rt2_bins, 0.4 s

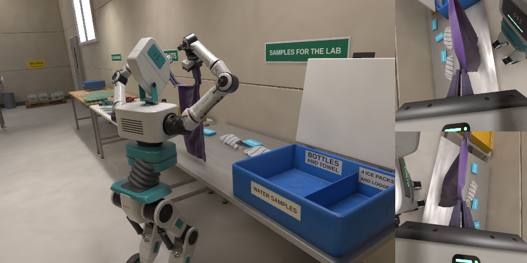R 297 -166 507, 49 26 -83, 86 -32 41, 4. L 394 98 483, 24 -45 -86, -86 31 -41, 5. Base. Camera -962 -1156 687, 75 60 -28, 61 -79 -7

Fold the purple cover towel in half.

0 122 130 123 131 133 130 251 122 130 125 129 134 128 248 128 128 128
